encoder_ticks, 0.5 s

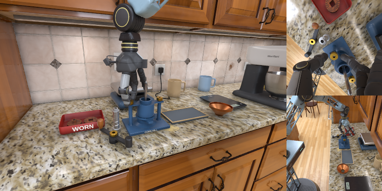R joints -39 35 10 92 -7 53 76, 552 518 1048, 0 0 -100, 91 -41 0, 38, tips 0 -32 176, 30 125 157, 0 30 178, -30 124 157. Torso joints 543. Camera 24 553 1234, 94 -15 -31, -16 -99 2
1603,2447,2165,3100,1966,2650,2917,38,0,-32,176,30,125,157,0,30,178,-30,124,157,543

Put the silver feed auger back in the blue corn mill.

1604,2432,2167,3089,1970,2675,2913,39,0,-32,176,30,126,155,0,31,178,-30,124,157,543
